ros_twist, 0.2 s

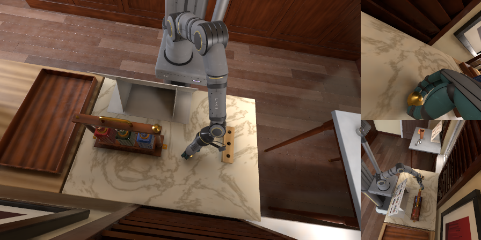R 533 130 16, 1 0 -100, 63 -77 0, 24, tips 13 20 105, 20 56 105, 5 56 105. Base. Camera 705 44 802, -39 2 -92, -13 99 8

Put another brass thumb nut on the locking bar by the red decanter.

twist: {linear: {x: 0.000, y: 0.000, z: 0.048}, angular: {x: 0.00, y: 0.00, z: 0.00}}
gripper: {position: 0.007}
thumb: {thumb_x: 0.005, thumb_y: 0.025, thumb_z: -0.010}
index: {index_x: 0.002, index_y: -0.018, index_z: -0.001}
middle: {middle_x: 0.000, middle_y: -0.015, middle_z: -0.008}
cmd_vel: {linear: {x: 0.000, y: 0.000}, angular: {z: 0.00}}
